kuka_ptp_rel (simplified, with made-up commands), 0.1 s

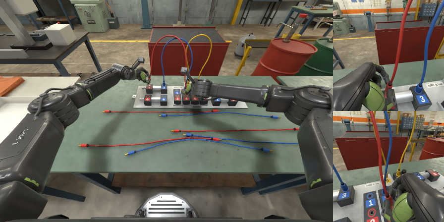R joints 86 33 -102 92 -147 58 -52, 645 -108 80, 37 42 -83, 81 -58 7, 3, tips 19 34 107, 19 58 108, 7 46 62, -10 43 55, -22 42 51. L joints 78 22 -84 49 80 -31 48, 741 103 80, 15 -56 -81, -98 -17 -6, 3, tips 20 -33 107, 21 -57 108, 7 -45 62, -10 -43 56, -22 -42 50. Torso joints 413. Base. Head 0 49. Camera 103 0 529, 66 0 -75, 0 -100 0

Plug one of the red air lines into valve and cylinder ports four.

R: PTP_REL {A1 -0.02, A2 -0.36, A3 0.04, A4 -0.47, A5 0.11, A6 -0.07, A7 -0.10}
R: GRIP(0.0)
R: SET_thumb({thumb_x 0.3, thumb_y -1.1, thumb_z 0.6})
R: SET_index({index_x -0.1, index_y 1.4, index_z 1.1})
L: PTP_REL {A1 -0.01, A2 -0.32, A3 0.00, A4 -0.26, A5 -0.14, A6 0.02, A7 0.13}
L: GRIP(0.0)
